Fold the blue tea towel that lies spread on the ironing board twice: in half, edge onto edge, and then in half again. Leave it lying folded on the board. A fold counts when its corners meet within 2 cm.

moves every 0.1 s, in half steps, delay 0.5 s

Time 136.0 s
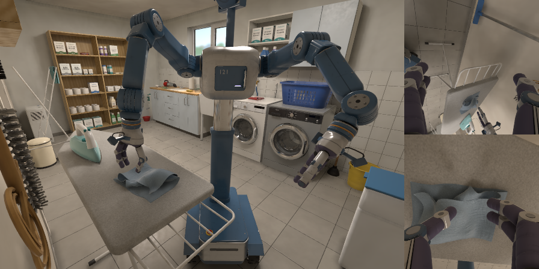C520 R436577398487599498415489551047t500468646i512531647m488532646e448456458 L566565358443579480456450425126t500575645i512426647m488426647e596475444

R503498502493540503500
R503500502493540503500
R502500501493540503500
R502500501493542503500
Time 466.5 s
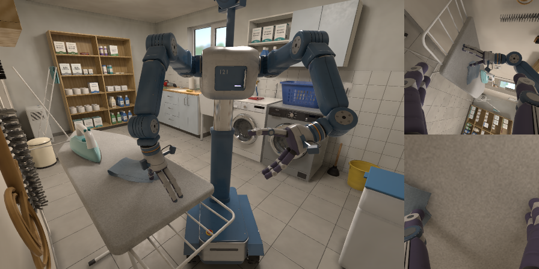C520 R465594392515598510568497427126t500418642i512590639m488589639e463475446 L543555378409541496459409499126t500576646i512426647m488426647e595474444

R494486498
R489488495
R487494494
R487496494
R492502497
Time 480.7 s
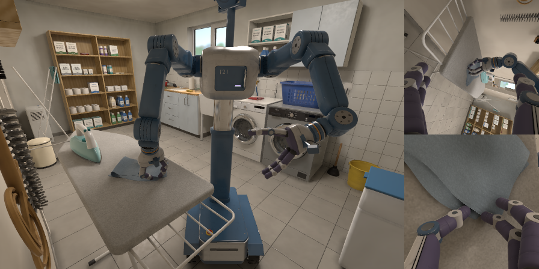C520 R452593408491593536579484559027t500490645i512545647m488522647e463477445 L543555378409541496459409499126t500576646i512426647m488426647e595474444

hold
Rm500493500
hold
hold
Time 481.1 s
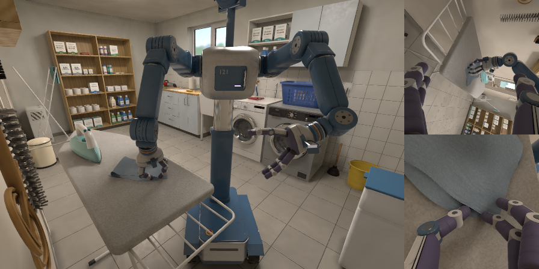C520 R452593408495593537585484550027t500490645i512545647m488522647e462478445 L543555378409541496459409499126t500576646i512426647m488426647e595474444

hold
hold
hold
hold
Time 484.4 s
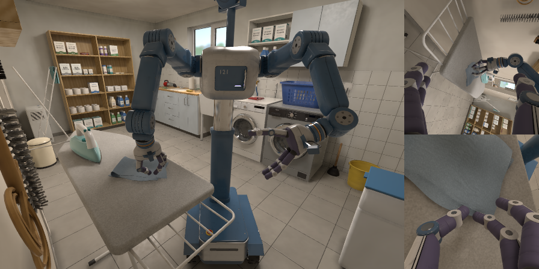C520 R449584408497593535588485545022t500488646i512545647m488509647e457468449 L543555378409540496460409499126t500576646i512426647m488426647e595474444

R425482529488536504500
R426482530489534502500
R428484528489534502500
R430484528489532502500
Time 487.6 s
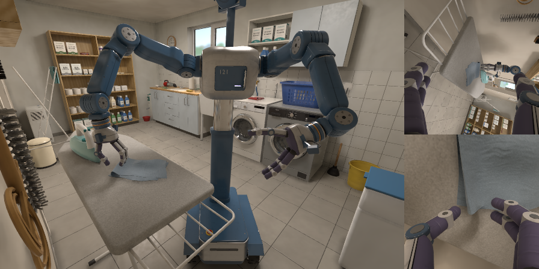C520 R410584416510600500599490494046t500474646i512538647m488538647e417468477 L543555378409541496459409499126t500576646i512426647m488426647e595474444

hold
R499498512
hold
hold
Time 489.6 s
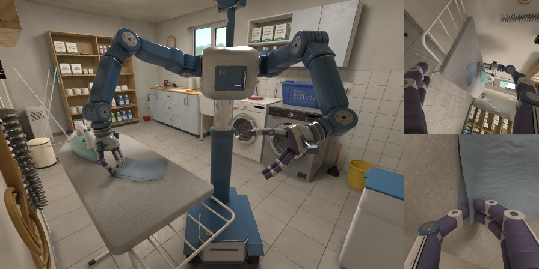C520 R410591416510600499599490494004t500489646i512510647m488510647e419471473 L543555378409541496459409499126t500576646i512426647m488426647e595474444

hold
hold
hold
hold
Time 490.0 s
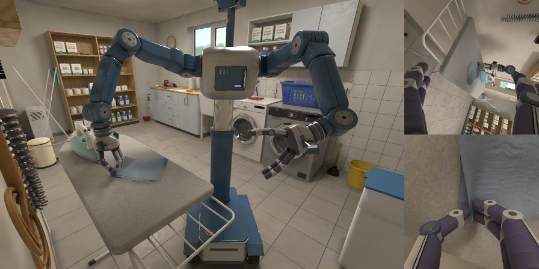C520 R410591416510600499599490494000t500492645i512509646m488509646e419471473 L543555378409541496459409499126t500576646i512426647m488426647e595474444

hold
R493494514502504494500
R488496514499506487500
R487498513498506484500
R485498514500504483500
R487496513500506483500
R487496513498506484500
R488496514498506484500
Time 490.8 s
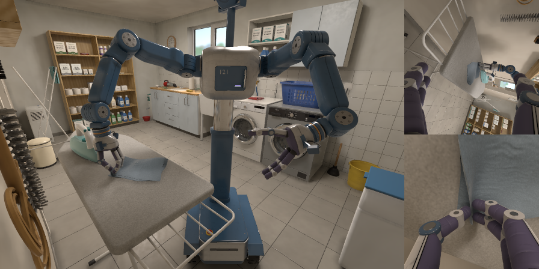C520 R409591416514599499599486492000t500492645i512509645m488509646e418472474 L543555378409540496460409499126t500576646i512426647m488426647e595474444

R488498514498506484500
R492496512500504490500
hold
R498494511
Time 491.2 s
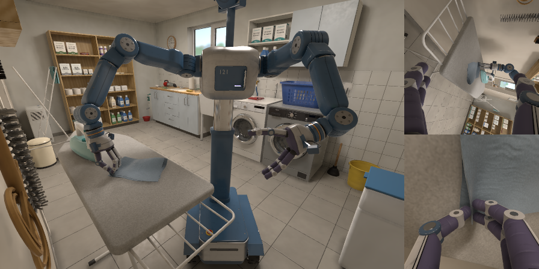C520 R407591417526596497596474489000t500492645i512509645m488509646e416476475 L543555378409541496459409499126t500576646i512426647m488426647e595474444

hold
hold
hold
R498494513500500500500
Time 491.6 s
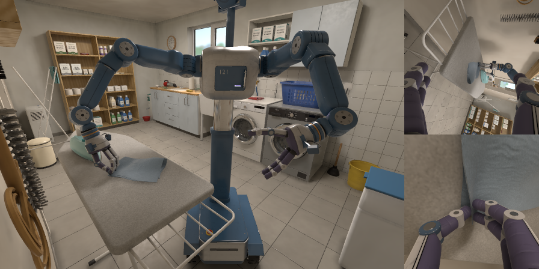C520 R406592417534594496593466488000t500492645i512509645m488509646e415479475 L543555378409541496459409499126t500576646i512426647m488426647e595474444

R499494516500498500500
R500494517499496502500
R500494517501496503500
R500494514502498501500
hold
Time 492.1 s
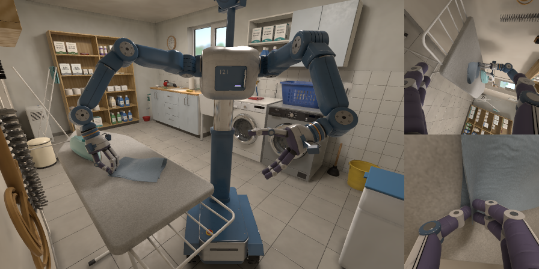C520 R406592417534594496593466488000t500492645i512509645m488509646e415479475 L543555378409541496459409499126t500576646i512426647m488426647e595474444

hold
hold
Rt500487500
Rt500486501
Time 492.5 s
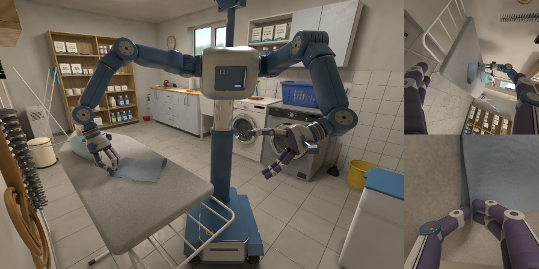C520 R407592418534594496594466491000t500492645i512509645m488509646e415479476 L543555378409541496459409499126t500576646i512426647m488426647e595474444

Rt500485502
Rt500483501
Rt500483501
Rt500483500i500499500
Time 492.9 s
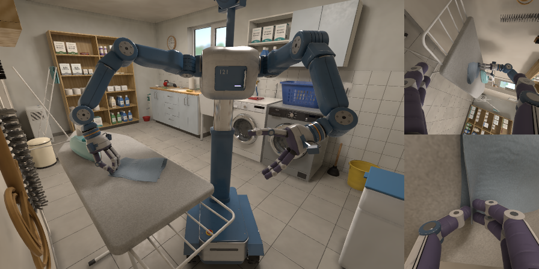C520 R407592418534594496594466491001t500490644i512508645m488508645e415479476 L543555378409541496459409499126t500576646i512426647m488426647e595474444

Rt500480500
Rt500479500
Rt500477499
Rt500475499
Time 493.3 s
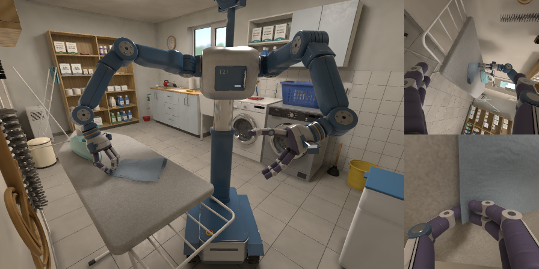C520 R407592418534594496594466491013t500473645i512503643m488503643e415478476 L543555378409541496460409499126t500576646i512426647m488426647e595474444

Rt500474498
Rt500478499
R491504513t500483500
R491498513t500489502
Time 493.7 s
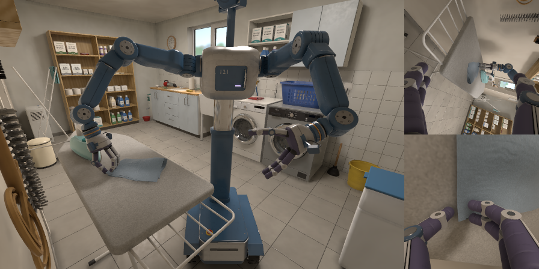C520 R407591418533594496594466491024t500462645i512503643m488503643e415478476 L543555378409540496460409499126t500576646i512426647m488426647e595474444

R491488513
R493480514
R495476514t500494500
R498478513t500496500
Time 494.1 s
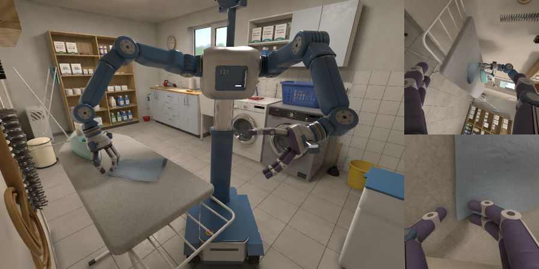C520 R408590418533594496594467491034t500452644i512502643m488503643e415478476 L543555378409540496460408499126t500576646i512426647m488426647e595474444

hold
hold
hold
hold
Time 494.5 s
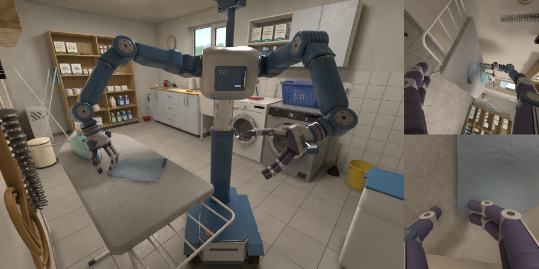C520 R407588418534594496594466491044t500442646i512502643m488503643e413476478 L542555378409541496459409499126t500576646i512426647m488426647e595474444

hold
R499494512504502512500
R503494514505504525500
R505496513506506531500
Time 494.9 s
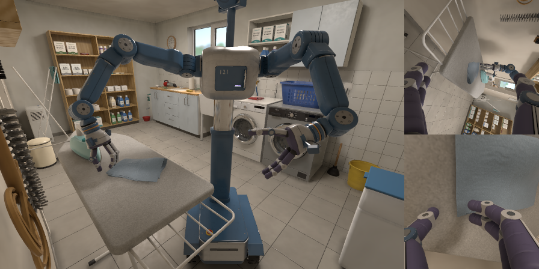C520 R407587419534594496594466491046t500439646i512502643m488503643e413476479 L543555378409541496460409499126t500576646i512426647m488426647e595474444

R503496514504506529500
R503498514506506531500
R503498514506506531500
R504498512506506531500
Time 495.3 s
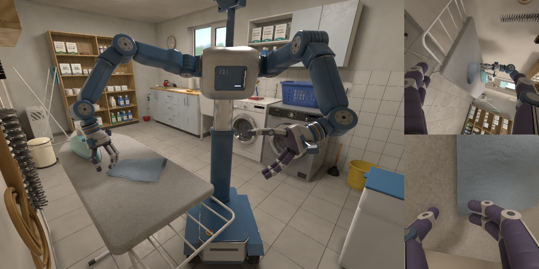C520 R407587419526596498596473490046t500439646i512502643m488503643e414474479 L543555378409541496459409499126t500576646i512426647m488426647e595474444

R504500512504506529500
R503502514504506527500
R501506513503506524500
R499506512
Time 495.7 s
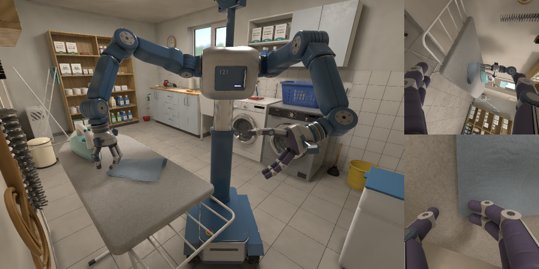C520 R408588419506600500599494486046t500439646i512502643m488503643e416469477 L543555378409541496459409499126t500576646i512426647m488426647e595474444

R498508513501502506500
R497506512
R497506512
R497506512
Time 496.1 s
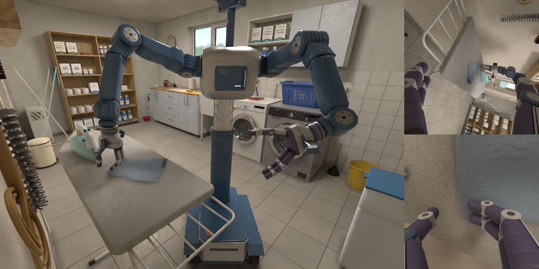C520 R408590419487599502598513482046t500439646i512502643m488503643e421467472 L543555378409541496459409499126t500576646i512426647m488426647e595474444

R498504513
R499500512
hold
hold
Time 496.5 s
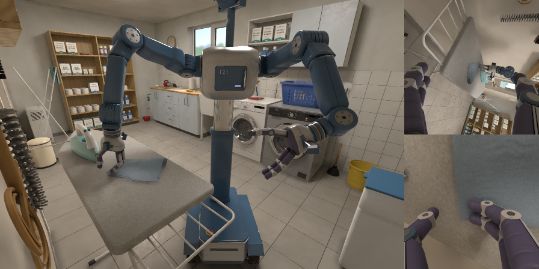C520 R408592419485599503597515482046t500439646i512502643m488503643e423468470 L543555378409541496459409499126t500576646i512426647m488426647e595474444

hold
hold
hold
hold
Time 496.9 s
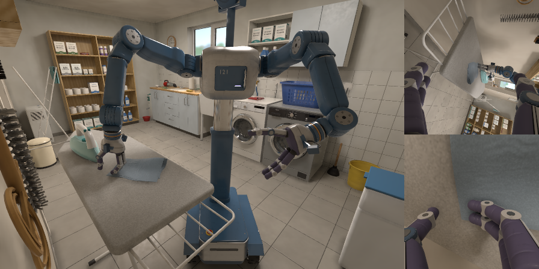C520 R408593419485599502597515482046t500439646i512502643m488502643e423469469 L543555378409541496459409499126t500576646i512426647m488426647e595474444

R504472519501500498500
R514448526501498496500
R527442538498496489500
R538454550500494483500
R544462556499494480500
R544464556500494478500
R543464558500494478500
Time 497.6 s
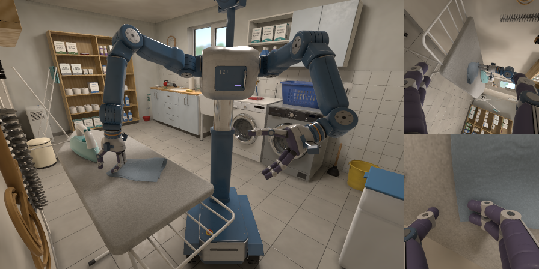C520 R410589420487599502598513483046t500439646i512502643m488502643e421466473 L543555377409541496459409499126t500576646i512426647m488426647e595474444

R538464558501492481500
R522474546501494488500
hold
hold
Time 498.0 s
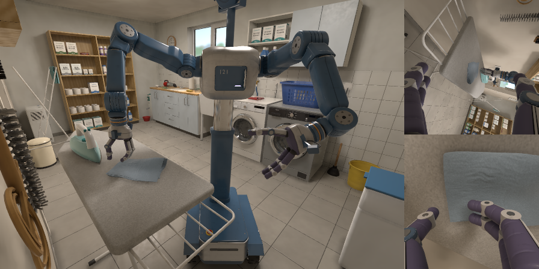C520 R420581427500600500599500487046t500439646i512502643m488502643e411464488 L543555378409540496460409499126t500576646i512426647m488426647e595474444

hold
R508492513504516501500
R519490511506532499500
R526492508506540499500
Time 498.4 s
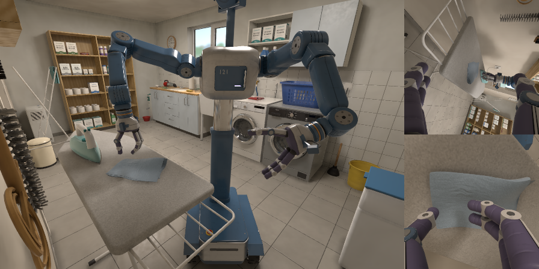C520 R426577432510600499599490490046t500439646i512502643m488502643e404470500 L543555378409541496459409499126t500576646i512426647m488426647e595474444

R527492504506542499500
R525492502507542500500
R523494501507540500500
R525494502506542499500
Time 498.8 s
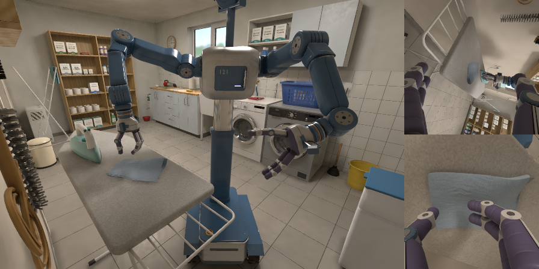C520 R428577431509600500598491480046t500439646i512502643m488502643e407466496 L543555378409541496459409499126t500576646i512426647m488426647e595474444

R525492502506540499500
R525492502506540499500
R523494501506540499500
R523498501506542499500
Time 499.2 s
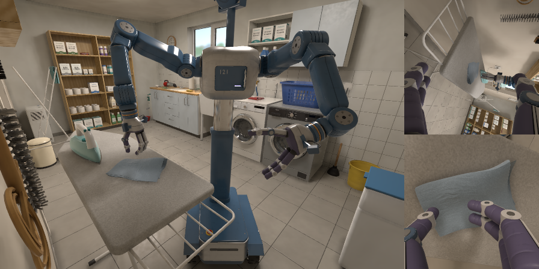C520 R434577428509600501588493452046t500439646i512502643m488502643e415459487 L543555378409541496459409499126t500576646i512426647m488426647e595474444

R523500501506540499500
R523502501505540496500
R522502503503540495500
R521502502502540497500
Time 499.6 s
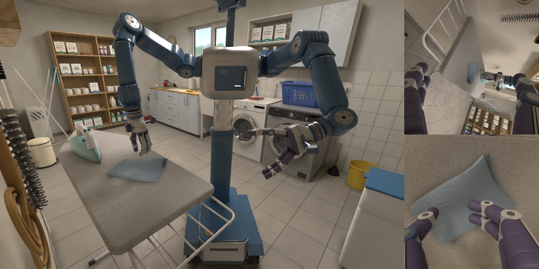C520 R440576426510599502570495429046t500439646i512502643m488502643e422455480 L543555378409541496459409499126t500576646i512426647m488426647e595474444

R521504502502542497500
R522504500503542495500
R522504500503540495500
R522504500505540496500
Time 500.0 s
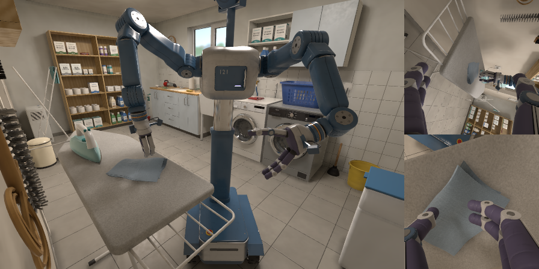C520 R446577423513599502547496412046t500439646i512502643m488502643e428453474 L543555378409541496459409499126t500576646i512426647m488426647e595474444

R523506501505542496500
R522504500502540497500
R522504500502538497500
R511500505501526498500
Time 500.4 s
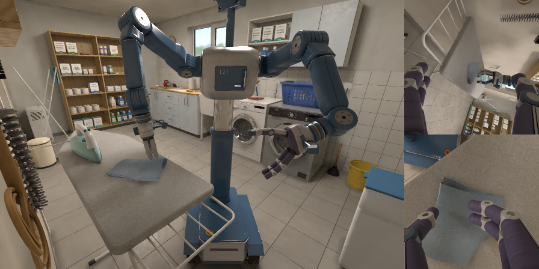C520 R451579421516599500520497402046t500439646i512502643m488502643e433453470 L543555378409541496459409499126t500576646i512426647m488426647e595474444

R500498507
hold
hold
hold
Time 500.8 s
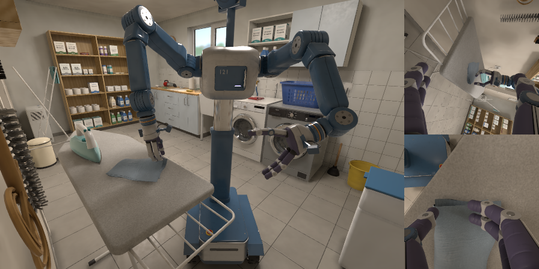C520 R457581419519598498491499400046t500439646i512502643m488502643e438452466 L543555378409541496459409499126t500576646i512426647m488426647e595474444

R493496510502500501500
Rt500522501i500512503m500512503
Rt500523501
Rt500522500i500512502m500512502
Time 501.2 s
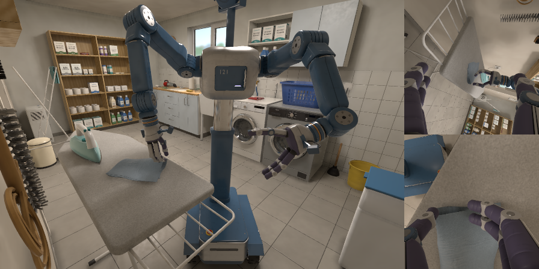C520 R458581419519598497487499401046t500439646i512502643m488502643e439452466 L543555378409541496459409499126t500576646i512426647m488426647e595474444

Rt500513499i500512502m500512502
Rt500508498i500512501m500512501
Ri500512501m500512501
Ri500512501m500512501
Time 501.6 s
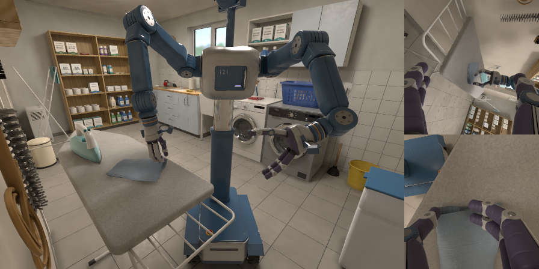C520 R458581419519598497487500401038t500454647i512509645m488510645e439453466 L543555378409541496459409499126t500576646i512426647m488426647e595474444

Ri500513500m500512500
Ri500512500m500512500
hold
hold
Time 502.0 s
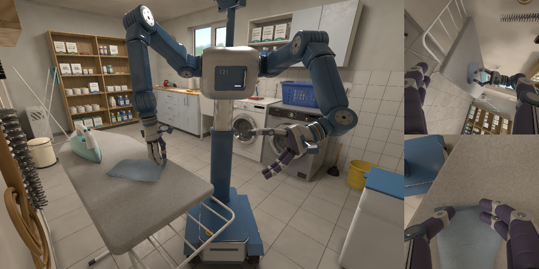C520 R458581419519598497487500401038t500467646i512523646m488523647e439453466 L543555378409541496459409499126t500576646i512426647m488426647e595474444

hold
hold
Rt500498500i500509500m500518499
Rm500515500
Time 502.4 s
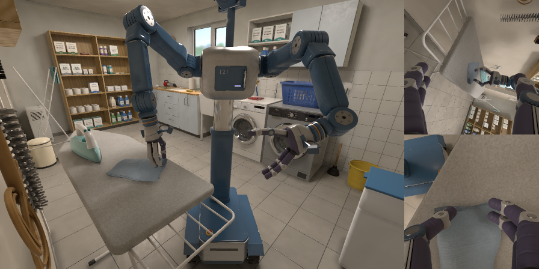C520 R458581419519598497487500401051t500468645i512536647m488536647e439453466 L543555378409541496459409499126t500576646i512426647m488426647e595474444

Rm500518499
Rm500513499
Rm500511499
Rm500508499
Rm500507500
